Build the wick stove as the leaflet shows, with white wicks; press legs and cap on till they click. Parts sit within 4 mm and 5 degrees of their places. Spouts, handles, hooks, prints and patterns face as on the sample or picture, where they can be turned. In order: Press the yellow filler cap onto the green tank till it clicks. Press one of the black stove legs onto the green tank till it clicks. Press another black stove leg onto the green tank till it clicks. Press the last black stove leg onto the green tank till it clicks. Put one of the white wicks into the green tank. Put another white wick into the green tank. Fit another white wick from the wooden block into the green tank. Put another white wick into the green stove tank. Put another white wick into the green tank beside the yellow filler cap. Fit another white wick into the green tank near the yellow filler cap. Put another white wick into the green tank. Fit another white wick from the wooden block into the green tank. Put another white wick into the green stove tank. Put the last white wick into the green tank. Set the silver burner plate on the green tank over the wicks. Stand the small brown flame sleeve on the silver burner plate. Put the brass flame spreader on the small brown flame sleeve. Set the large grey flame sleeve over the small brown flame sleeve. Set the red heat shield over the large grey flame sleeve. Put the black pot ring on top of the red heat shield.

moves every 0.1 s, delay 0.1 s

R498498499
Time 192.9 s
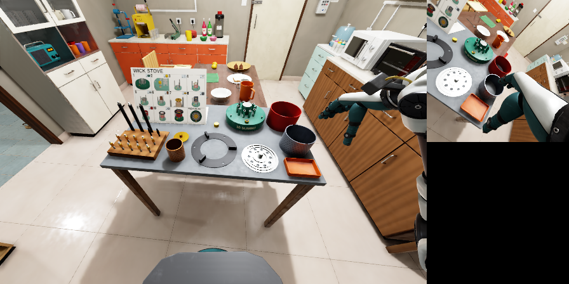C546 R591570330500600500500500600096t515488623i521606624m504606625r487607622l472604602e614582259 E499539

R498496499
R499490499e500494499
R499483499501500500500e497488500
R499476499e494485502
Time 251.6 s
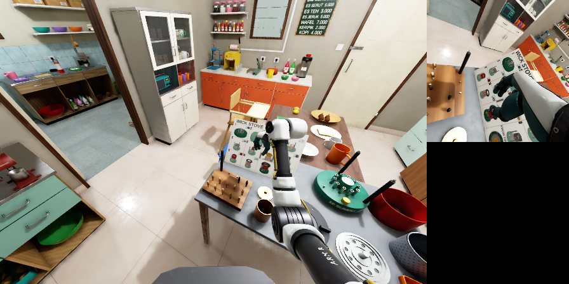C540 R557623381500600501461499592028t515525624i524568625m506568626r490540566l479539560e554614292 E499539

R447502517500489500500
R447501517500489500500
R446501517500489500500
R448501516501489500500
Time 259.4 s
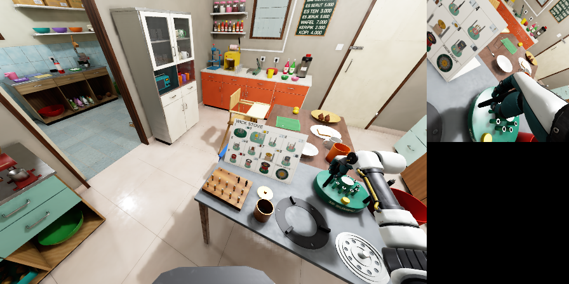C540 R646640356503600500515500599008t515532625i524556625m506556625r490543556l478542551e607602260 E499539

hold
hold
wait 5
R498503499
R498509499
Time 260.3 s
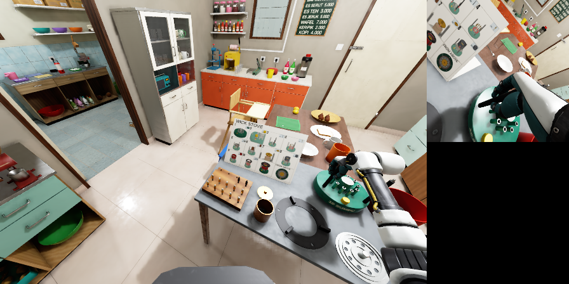C540 R646641356503600500515500599008t515532625i524556625m506556625r490543556l478542551e607602260 E499539

R498515499
R499516499
R499520498t501510497
R499524498t501512497i499496499m500497499
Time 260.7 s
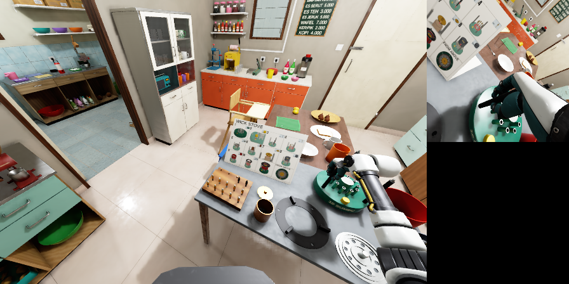C540 R646644357504600501515499599008t515532625i524555625m506555625r490543556l478542551e606604262 E499539

R499525498t502513496i499495499m500496498
R499522498
R499515498
R499506498
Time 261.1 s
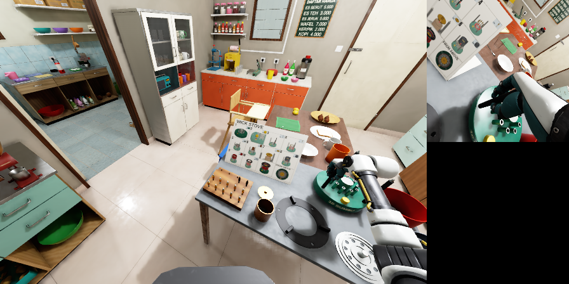C539 R648645358504600501515498599008t515531624i524554625m506554624r490543556l478542551e606604264 E499539

R496497498
R495490498
R495489499
hold
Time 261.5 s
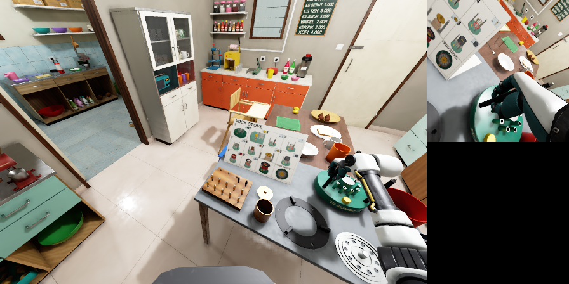C540 R646644356503600499515500599008t515532624i524555626m506555625r490543556l478542551e605603261 E499539

hold
hold
hold
Rt501511497m500493497
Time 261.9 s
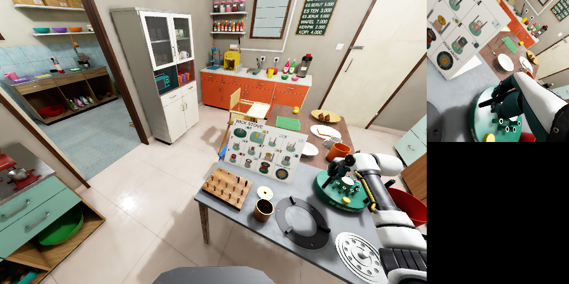C540 R645643356503600499515500599008t515533624i524555626m506556625r490543556l478542551e606603260 E499539

hold
Rt501510497
R498495499t500505499i499498499m500497499
R498498499t500499500i500501500m500501500
Rt500498500i500503500m500503500
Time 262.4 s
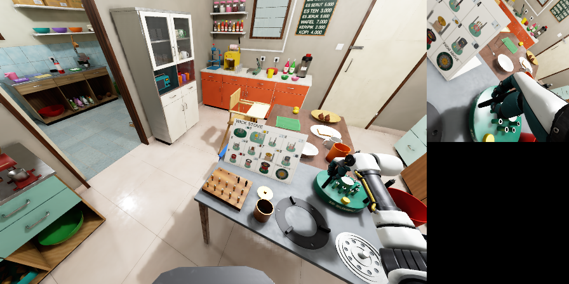C540 R645643356503600500515500599009t515532625i524555625m506556626r490543556l478542551e606603260 E499539

Rt500496499i500505500m500505499
Rt501493499i500511500m500510499r500498502l500499501
Rt501494500r500498506l500500503
Rt500499500r500500505l500499504
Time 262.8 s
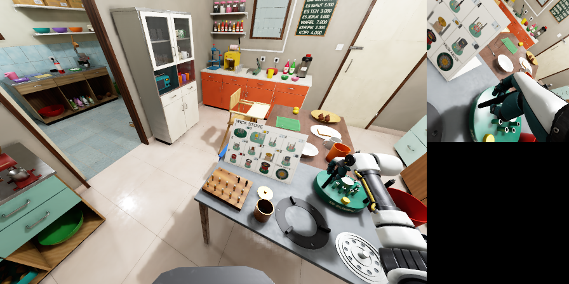C540 R646643356503600500515499599022t515526624i524563625m506564625r490542557l478541552e606603261 E499539

Rm500501500r500499503
Rt500502500r500500502l501497504
Rr500500502l501498503
Rr500500502l501499503
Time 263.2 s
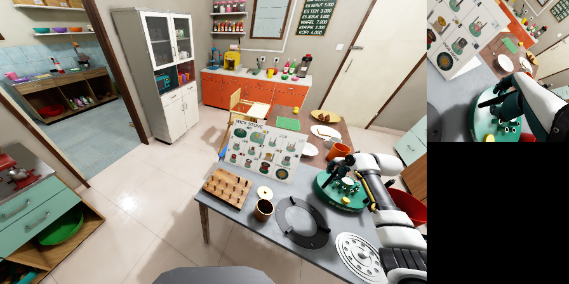C540 R646643356503600500515500599026t515527624i524567625m506567625r490541562l478539556e606603261 E499539

R499495499r500500502
R499485499r500500502l500500502
R499473499r500500502
R499461499
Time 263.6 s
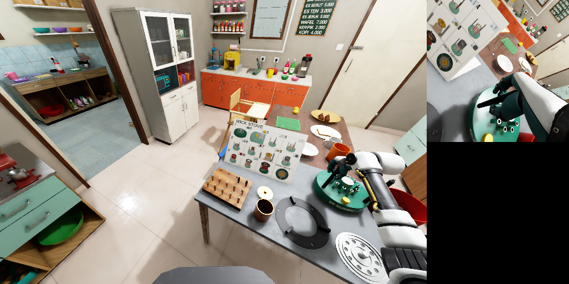C540 R646640356503600500515500599025t515527624i524567625m506567625r490541564l479539559e607602260 E499539

R497454499r500499501
R493451500
R486458501500499500500
R477473503500496499500
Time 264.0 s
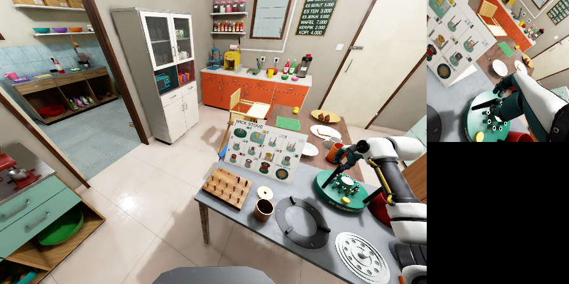C540 R644622357503600500515499599025t515527624i524567625m506567625r490540566l479539560e610597261 E499539

R469489504501491498500
R461501505502487497500
R455509506502484496500
R450512507502483496500
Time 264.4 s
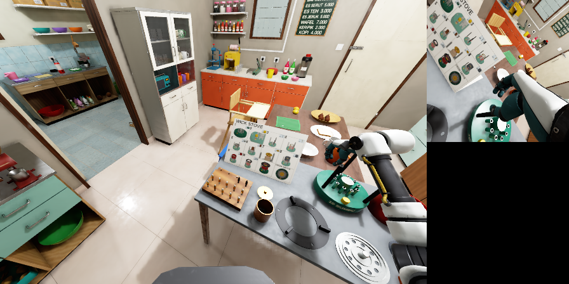C540 R631619359507600503501497600025t515527624i524567625m506567625r490540566l479539560e610598261 E499539

R445513508502482496500
R444514509503483495500
R444515509503483496500
R444514508502483496500
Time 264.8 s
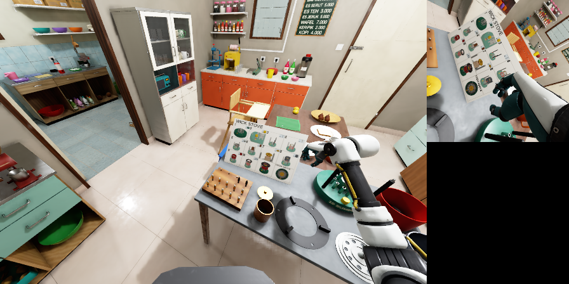C540 R610625363512599508477495597025t515527624i524567625m506567625r490540566l479539560e601608263 E499539

R445513508502483496500
R445514508503483496500
R445515508503483496500
R445514508502483496500
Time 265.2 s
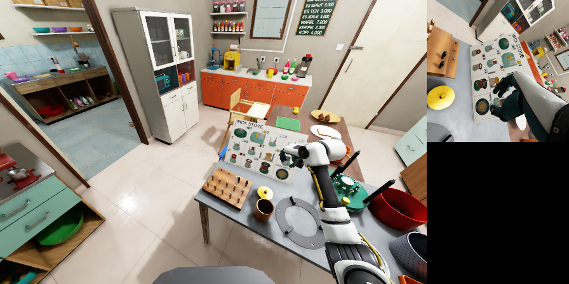C540 R588632367515598515454494588025t515527624i524567625m506567625r490540566l479539560e586618268 E499539

R445513509502483495500
R445513508502483495500
R444514508503483496500
R445514508503483496500
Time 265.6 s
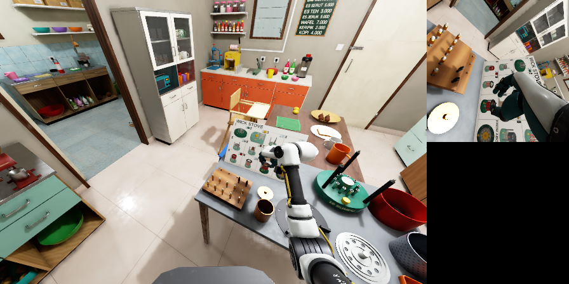C540 R566638371517596522433495574025t515527624i524567625m506567625r490540566l479539560e566625274 E499539

R446514508502484496500
R447514508502484496500
R448513507503483496500
R452512506503483496500
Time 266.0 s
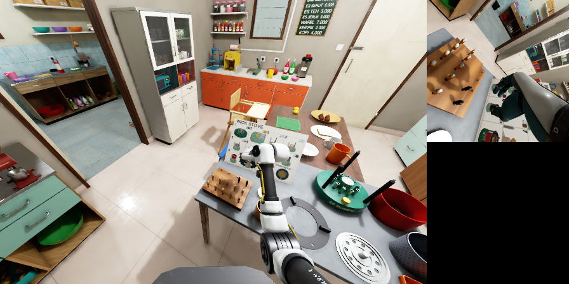C540 R544644375516594529417497556025t515527624i524567625m506567625r490540566l479539560e547626277 E499539

R460511505502486496500
R473514503501492497500
R484515502501497499500
R493509500
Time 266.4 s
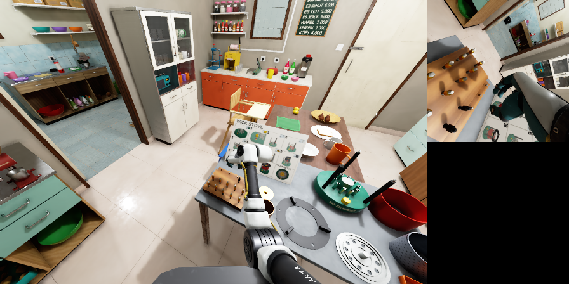C540 R530650378516593534409500542025t515527624i524567625m506567625r490540566l479539560e535625279 E499539

hold
hold
hold
Rt500494502i499508502m499495497
Rt500482502i497521502m499483483
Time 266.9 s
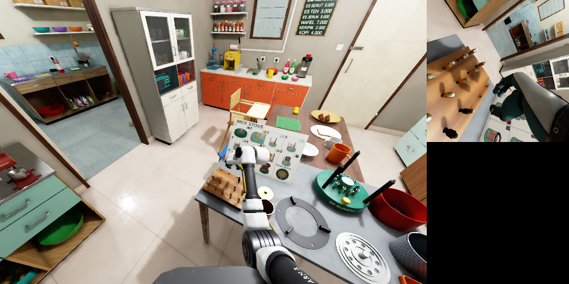C540 R529652378516593534409500542025t515527624i524567625m506567625r490540566l479539560e534625279 E499539

Rt500469501i496532500m499476463
Rt500468497i493530496m500482459
Rt500477497i493518496m501496471
Rm501499487
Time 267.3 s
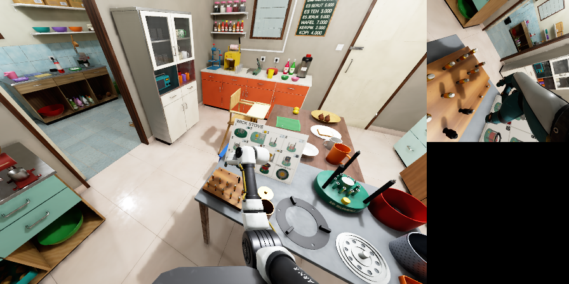C540 R529652378516593534409500542057t515499626i520599626m505543590r490540566l479539560e534625279 E499539

Rm501500495
Ri500502499m500500496
hold
B499498503
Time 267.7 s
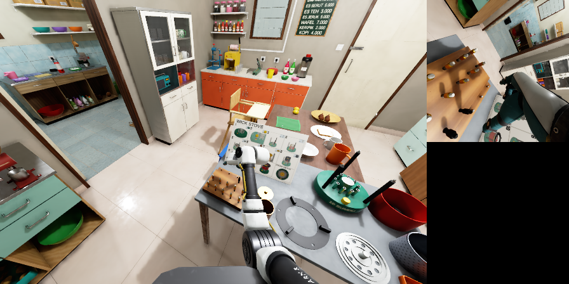C540 R529652378516593534409500542071t515488623i515605624m506543576r490540566l479539560e534625279 E499539

B494493510
B488485521
B482477531
B478470538
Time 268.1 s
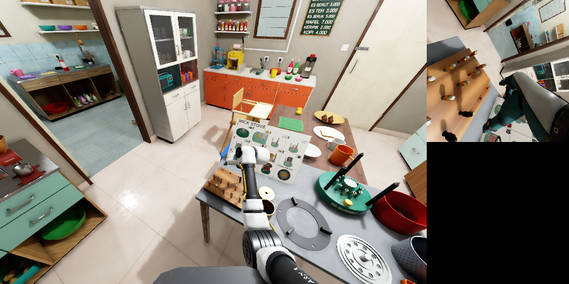C540 R530652377516593534409500542070t515488623i515602625m506544575r490540566l479539560e536625277 E499539

B476466543
B475465545
B476466545
B478470541
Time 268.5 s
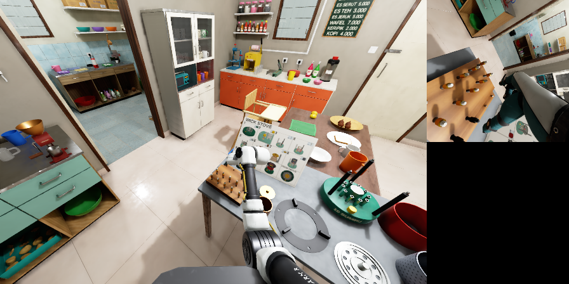C540 R529652378516593534409500542070t515488623i515602625m506544575r490540566l479539560e534625279 E499539

B481474535
B486481526
B492489515
hold
